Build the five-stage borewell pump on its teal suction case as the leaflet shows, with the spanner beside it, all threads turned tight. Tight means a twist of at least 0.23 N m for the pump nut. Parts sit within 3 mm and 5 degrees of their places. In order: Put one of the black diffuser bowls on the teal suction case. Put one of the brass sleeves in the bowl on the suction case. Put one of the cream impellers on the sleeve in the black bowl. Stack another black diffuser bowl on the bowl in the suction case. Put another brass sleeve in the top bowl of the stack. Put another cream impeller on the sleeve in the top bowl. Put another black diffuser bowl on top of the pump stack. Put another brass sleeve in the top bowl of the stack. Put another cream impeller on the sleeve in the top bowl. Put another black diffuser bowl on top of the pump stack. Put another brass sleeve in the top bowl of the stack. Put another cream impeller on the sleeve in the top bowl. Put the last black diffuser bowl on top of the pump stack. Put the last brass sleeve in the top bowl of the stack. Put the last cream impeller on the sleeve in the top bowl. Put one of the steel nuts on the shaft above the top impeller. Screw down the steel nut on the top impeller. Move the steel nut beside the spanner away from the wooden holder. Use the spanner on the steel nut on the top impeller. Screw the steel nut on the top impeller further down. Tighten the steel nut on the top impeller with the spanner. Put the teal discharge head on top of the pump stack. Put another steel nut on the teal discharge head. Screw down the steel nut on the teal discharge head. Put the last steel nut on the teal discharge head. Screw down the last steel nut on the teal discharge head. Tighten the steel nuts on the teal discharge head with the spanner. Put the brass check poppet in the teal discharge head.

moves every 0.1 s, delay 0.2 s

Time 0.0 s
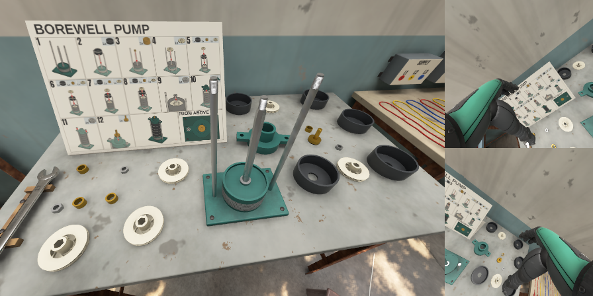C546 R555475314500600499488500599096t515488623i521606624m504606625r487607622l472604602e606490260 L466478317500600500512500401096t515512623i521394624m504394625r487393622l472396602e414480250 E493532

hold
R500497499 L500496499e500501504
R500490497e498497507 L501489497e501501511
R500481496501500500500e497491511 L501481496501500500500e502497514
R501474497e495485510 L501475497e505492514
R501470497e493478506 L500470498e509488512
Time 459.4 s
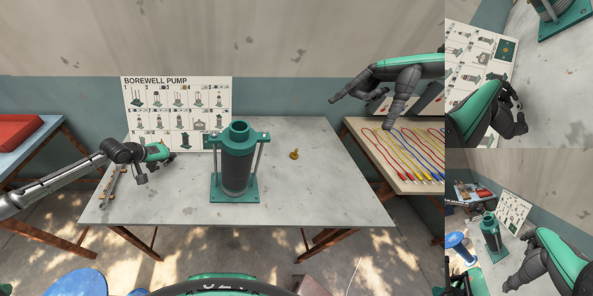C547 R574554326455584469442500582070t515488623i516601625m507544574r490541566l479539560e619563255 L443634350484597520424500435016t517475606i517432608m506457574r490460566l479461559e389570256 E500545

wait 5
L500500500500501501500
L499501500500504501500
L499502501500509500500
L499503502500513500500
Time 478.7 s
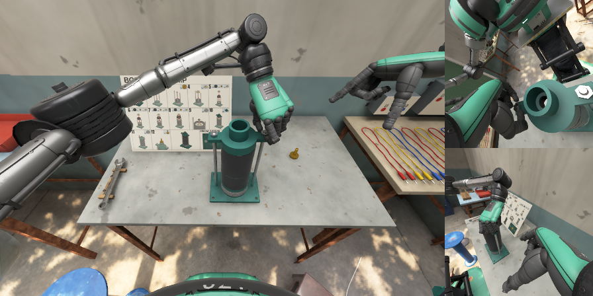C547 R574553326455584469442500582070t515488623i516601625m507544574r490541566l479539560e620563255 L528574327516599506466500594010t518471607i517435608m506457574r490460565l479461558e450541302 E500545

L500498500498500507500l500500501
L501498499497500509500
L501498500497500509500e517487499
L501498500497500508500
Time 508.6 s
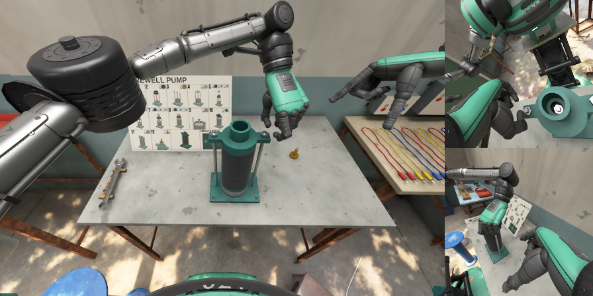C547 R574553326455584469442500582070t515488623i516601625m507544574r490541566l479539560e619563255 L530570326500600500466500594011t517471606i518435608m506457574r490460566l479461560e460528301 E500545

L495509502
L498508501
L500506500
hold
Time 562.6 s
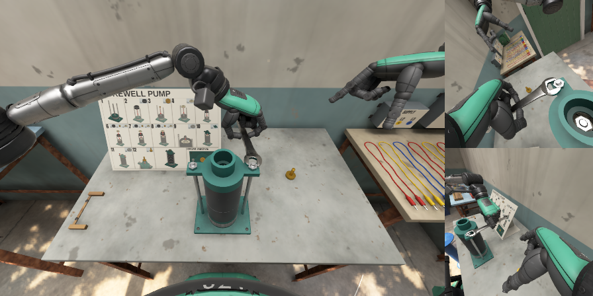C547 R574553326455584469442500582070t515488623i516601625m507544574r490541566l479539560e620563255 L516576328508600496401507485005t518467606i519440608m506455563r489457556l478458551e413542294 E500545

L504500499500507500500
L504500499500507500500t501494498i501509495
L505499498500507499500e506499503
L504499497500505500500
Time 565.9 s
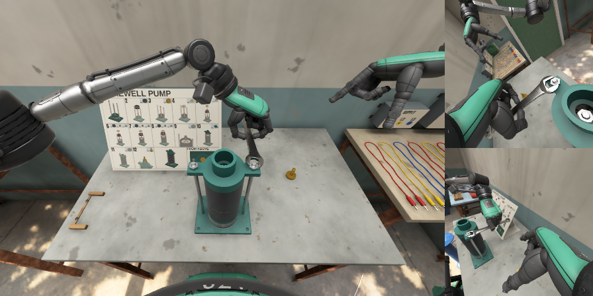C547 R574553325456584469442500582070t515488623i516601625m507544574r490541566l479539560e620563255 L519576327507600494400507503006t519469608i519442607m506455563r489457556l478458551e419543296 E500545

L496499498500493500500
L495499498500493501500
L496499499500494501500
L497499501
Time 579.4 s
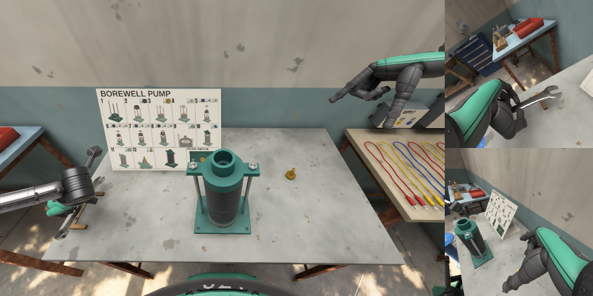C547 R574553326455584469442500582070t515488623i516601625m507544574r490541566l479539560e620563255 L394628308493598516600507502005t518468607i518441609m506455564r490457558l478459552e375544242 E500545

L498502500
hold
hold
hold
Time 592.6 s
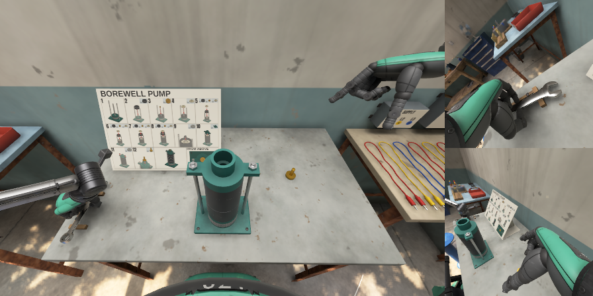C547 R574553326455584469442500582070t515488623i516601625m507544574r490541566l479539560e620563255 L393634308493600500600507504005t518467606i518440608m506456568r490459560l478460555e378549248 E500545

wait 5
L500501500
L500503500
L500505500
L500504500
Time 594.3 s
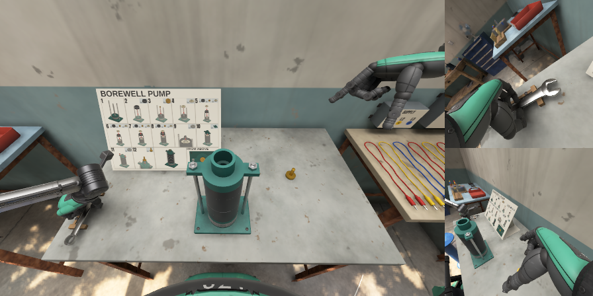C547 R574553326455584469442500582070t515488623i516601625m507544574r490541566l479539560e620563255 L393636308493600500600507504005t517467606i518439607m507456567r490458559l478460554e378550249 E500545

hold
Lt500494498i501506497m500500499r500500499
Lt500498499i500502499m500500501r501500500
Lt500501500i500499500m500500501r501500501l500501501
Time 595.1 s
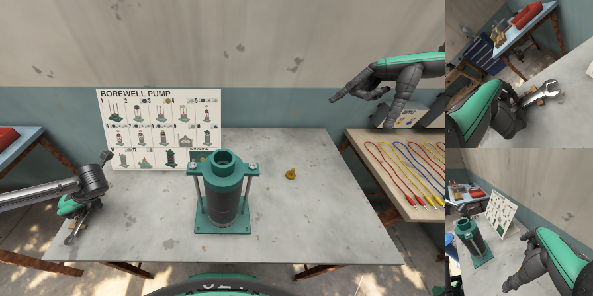C547 R574553326455584469442500582070t515488623i516601625m507544574r490541566l479539560e620563255 L393636308493600500600507504006t517468607i518438608m507455565r491457558l478459553e378550249 E500545

Lt500506501i499494500m500501505r500502503l501501503
Lt500504500m500501507r499501503
Lm500500506l501501503
Lm500500504r500500502l501501503
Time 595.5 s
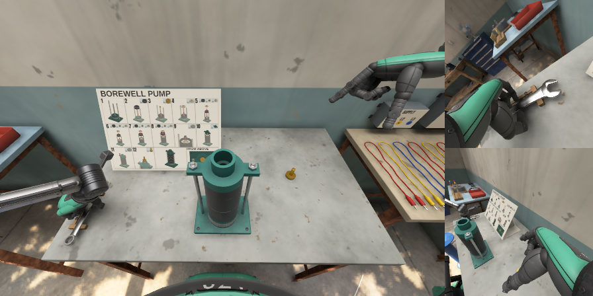C547 R574553326455584469442500582070t515488623i516601625m507544574r490541566l479539560e620563255 L393636308493600500600507504015t517474607i517433608m507456567r491458559l478460554e378550249 E500545

Lr500500502
Lm500500502r500500502l500500502
Lr500500502
Lr500500502l500500501
hold
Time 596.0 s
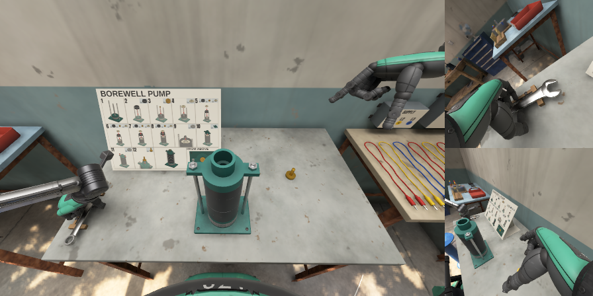C547 R574553326455584469442500582070t515488623i516601625m507544574r490541566l479539560e620563255 L393636308493600500600507504017t517475607i517431608m507456574r490459565l479461559e378550249 E500545

Lr500501501
Lr500501501
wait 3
L500500500
L500502501499503500500
L500504501499506500500
hold
hold
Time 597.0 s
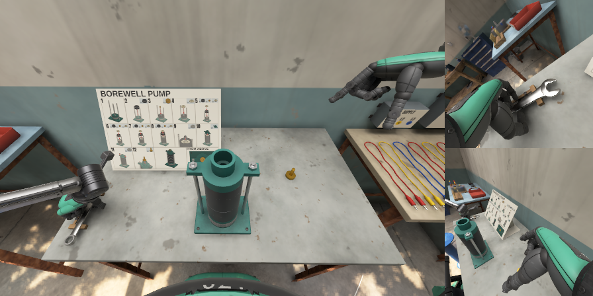C547 R574553326455584469442500582070t515488623i516601625m507544574r490541566l479539560e620563255 L393637308493600500600507501017t517475607i517431608m507456574r490460566l479461559e378550249 E500545

L500500500
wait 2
Lt501495500i501505500
Lt500490500i501510500
Lt500498499i500502499m500500499
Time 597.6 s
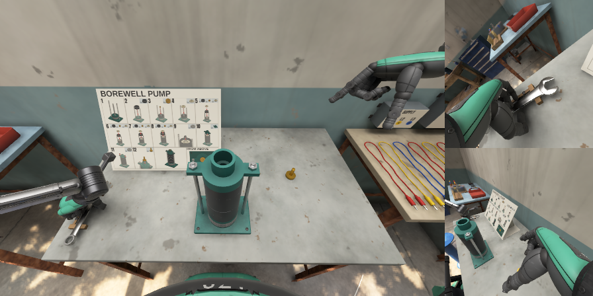C547 R574553326455584469442500582070t515488623i516601625m507544574r490541566l479539560e620563255 L393637308493600500600507499017t517475607i517431608m507456574r490460566l479461559e378550249 E500545

Lt500502500i500501500m499500500
Li500502499
Lt500499499i501506498m500500499r500500499l500500499
Lt500499500i500501500m501500500r500500501l500500501
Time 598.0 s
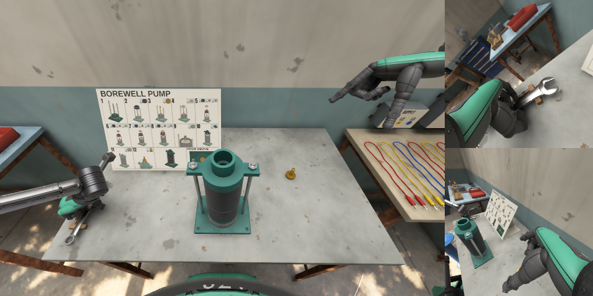C547 R574553326455584469442500582070t515488623i516601625m507544574r490541566l479539560e620563255 L393637308493600500600507499011t517472606i518436608m506456574r490460566l479461559e378550249 E500545

Lt500495500m500500501r500500501l500500501
Lt500499501i500499501
Lt501497499i501503499m500500499r500500499l500500499
Lt501495497i501507497m500500497r500500497l501500497
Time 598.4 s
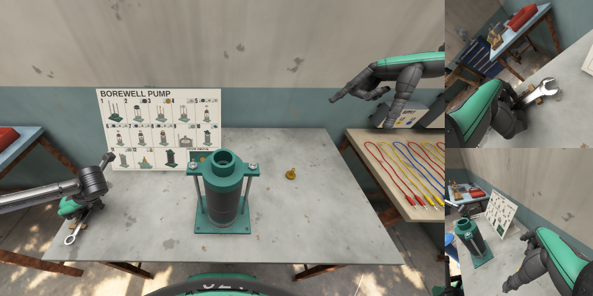C547 R574553326455584469442500582070t515488623i516601625m507544574r490541566l479539560e620563255 L393637308493600500600507499007t517470607i518438608m506457574r490460566l478461560e378550249 E500545

Lt501494497i501508497m500500497
Lm500500497r500500497l501499497
L500499500t500493497i501507497m500500497r500500497
Lm500500497r500500497l501500498
Lt500493497m500500497r500500497l500500498
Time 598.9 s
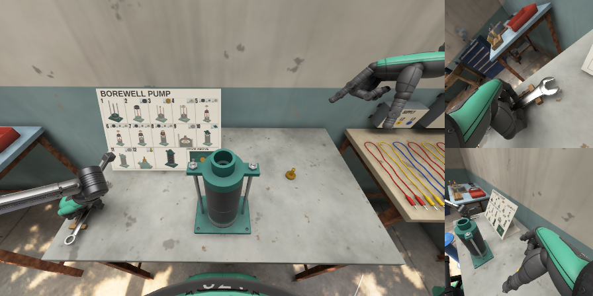C547 R574553326455584469442500582070t515488623i516601625m507544574r490541566l479539560e620563255 L393638308493600500600507499005t518468606i518440607m506456571r490460563l479461557e378550249 E500545

Li501508496m500500497r500500497l500500498
hold
L500495500m500500497r500499498l500499498
L500490500
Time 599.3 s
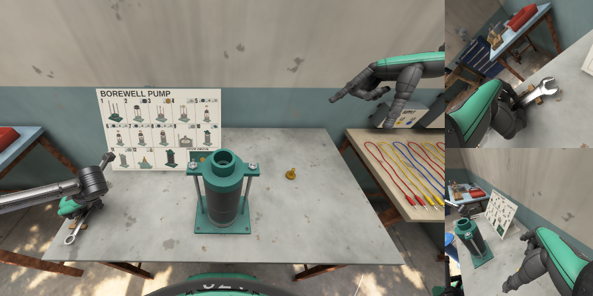C547 R574553326455584469442500582070t515488623i516601625m507544574r490541566l479539560e620563255 L393637308493600500600507499004t518467606i518440608m506456567r490460559l479460554e378550249 E500545

L500490500
L500494500m500499498r499499498l500499499
hold
hold
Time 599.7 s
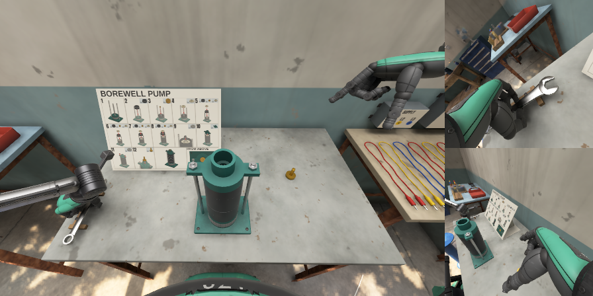C547 R574553326455584469442500582070t515488623i516601625m507544574r490541566l479539560e620563255 L393635308493600500600507499004t518468606i518440608m506456564r490459558l479459552e377549248 E500545

Lr500498499
hold
hold
hold
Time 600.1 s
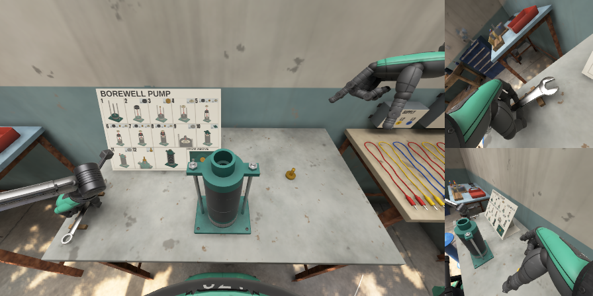C547 R574553326455584469442500582070t515488623i516601625m507544574r490541566l479539560e620563255 L393634308493600500600507499005t518468606i518440608m506455562r490458556l478458551e377549248 E500545

hold
hold
hold
L500491500
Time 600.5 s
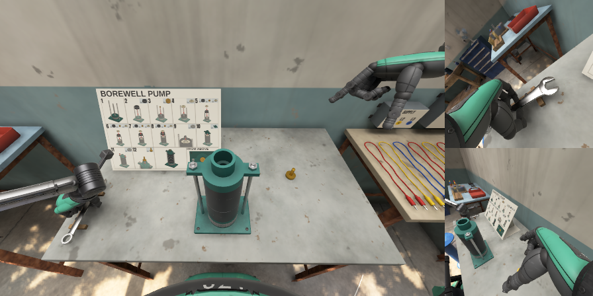C547 R574553326455584469442500582070t515488623i516601625m507544574r490541566l479539560e620563255 L393634308493600500600507499005t518468606i518440608m506455562r490457556l478458551e377549248 E500545

L500483499500501500500
L499480499501507500500
L499484498502514499500
L499486497502518499500
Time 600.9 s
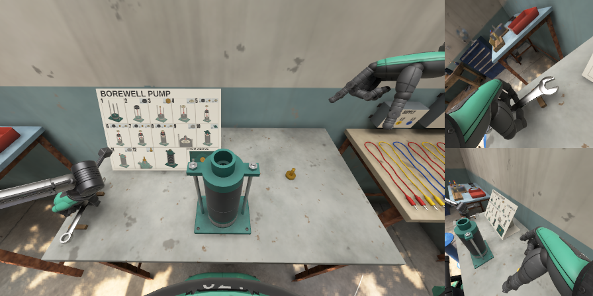C547 R574553326455584469442500582070t515488623i516601625m507544574r490541566l479539560e620563255 L393631308493600500600507498005t518468606i518440608m506455562r490457556l478458551e377547247 E500545

L498487496502520499500
L499486497503521499500
L499485497503521498500
L502483499503520498500
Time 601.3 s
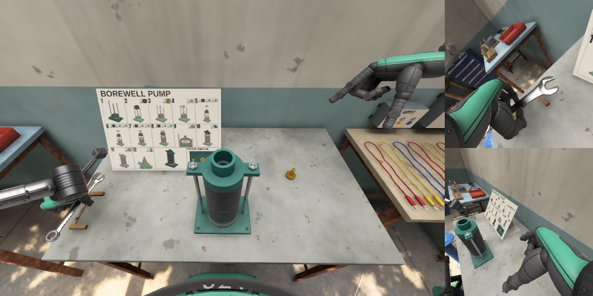C547 R574553326455584469442500582070t515488623i516601625m507544574r490541566l479539560e620563255 L393625308494600504597507476005t518468606i518440608m506455562r490457556l478458551e374541239 E500545

L503481500503520499500
L506480501502520499500
L508480502502520499500
L509482503501521499500
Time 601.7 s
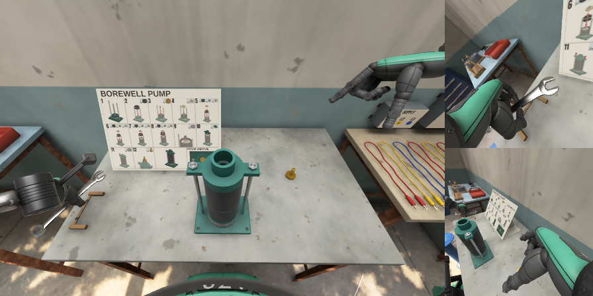C547 R574553326455584469442500582070t515488623i516601625m507544574r490541566l479539560e620563255 L393619307498600509586507449005t518468606i518440608m506455562r490457556l478458551e373532228 E500545

L508484504500521500500
L508485504500520501500
L510484504500520501500e504491487
L511484504500521501500e504491486
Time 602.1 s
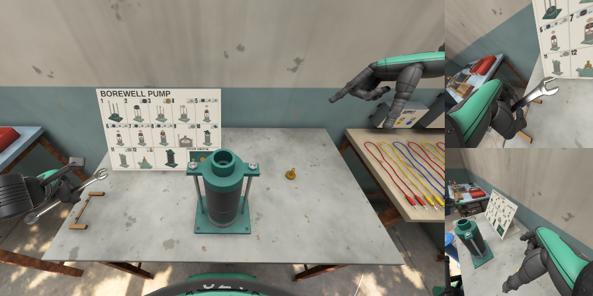C547 R574553326455584469442500582070t515488623i516601625m507544574r490541566l479539560e620563255 L397611309501600510565507424005t518468606i518440608m506455562r490457556l478458551e375523219 E500545

L511482505500521500500
L512482506500520500500
L514481506500520501500
L515482506500521501500
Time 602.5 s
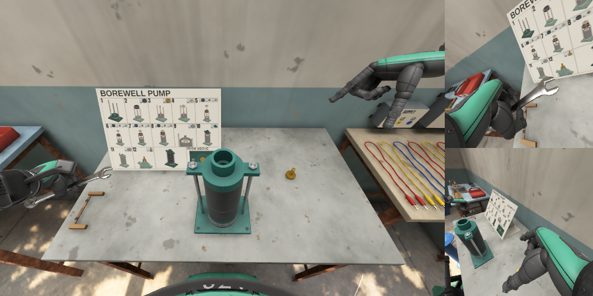C547 R574553325455584469442500582070t515488623i516601625m507544574r490541566l479539560e620563255 L401605310502600509543508410005t518468606i518440608m506455562r490457556l478458551e376520215 E500545

L515481507500521500500
L516482507500520500500
L517482507500520501500
L518483506500521501500
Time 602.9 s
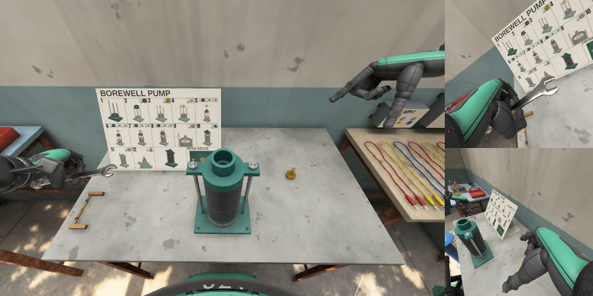C547 R574553325455584469442500582070t515488623i516601625m507544574r490541566l479539560e620563255 L407598313503600508515508401005t518468606i518440608m506455562r490457556l478458551e377516214 E500545

L518483506500521501500
L520484506500520501500e498502507
L523484506500520501500
L532481508500518500500
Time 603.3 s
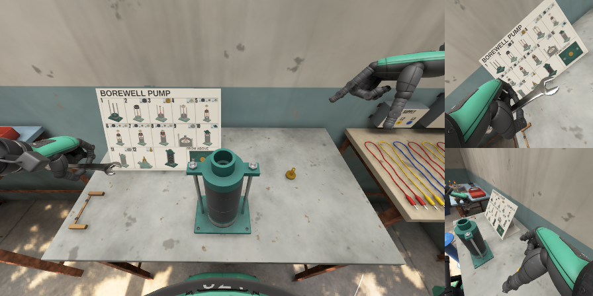C547 R574553325455584469442500582070t515488623i516601625m507544574r490541566l479539560e620562255 L415590315503600507483507402005t518468606i518440608m506455562r490457556l478458551e377513216 E500545

L543477510500515500500
L551476511500514500500
L555478511500514500500
L556480511500513500500
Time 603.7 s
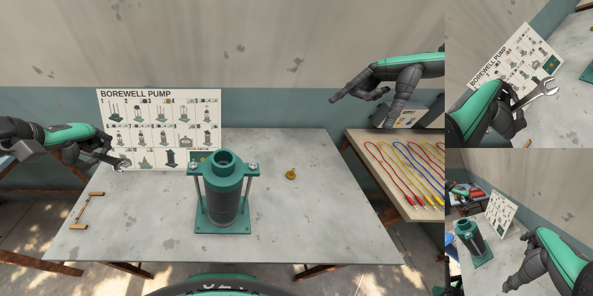C547 R574553326455584469442500582070t515488623i516601625m507544574r490541566l479539560e620563255 L430582319504600506460507408005t517468606i518440608m506455562r490457556l478458551e375522225 E500545

L556481510500513500500
L554482509501512500500
L550485508501511500500
L538493504501508500500
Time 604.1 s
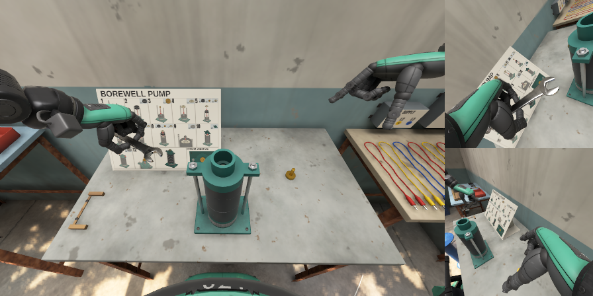C547 R574553326455584469442500582070t515488623i516601625m507544574r490541566l479539560e620563255 L452574323505600505444507418005t517468606i518440608m506455562r490457556l478458551e376542246 E500545

L525500499500505500500
L512504497500502500500
L504504497
L501504498
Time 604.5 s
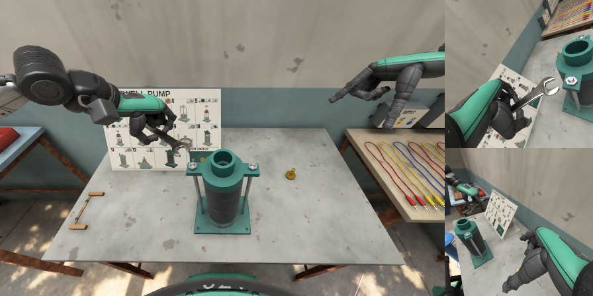C547 R574553326455584469442500582070t515488623i516601625m507544574r490541566l479539560e620563254 L465572325505600505436507423005t517468606i518440608m506455562r490457556l478458551e380550257 E500545

hold
L500500499
hold
hold
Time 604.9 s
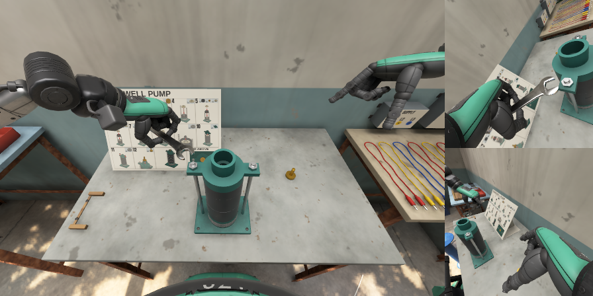C547 R574553326455584469442500582070t515488623i516601625m507544574r490541566l479539560e620563255 L466574324505600505436507424005t517468606i518440608m506455562r490457556l478458551e381551257 E500545

hold
hold
hold
hold
